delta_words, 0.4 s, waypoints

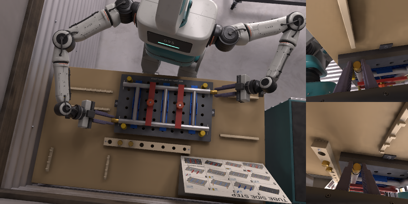R -223 1232 210, 70 71 -7, 10 0 99, 24. L 332 1233 357, -70 71 7, -10 0 -100, 24. Base. Camera 2110, -1 97 24, 100 1 0

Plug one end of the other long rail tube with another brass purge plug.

R right 23 near 2 tipaway 0 close 24 L left 22 up 1 away 3 tipaway 0 close 23 B500500500
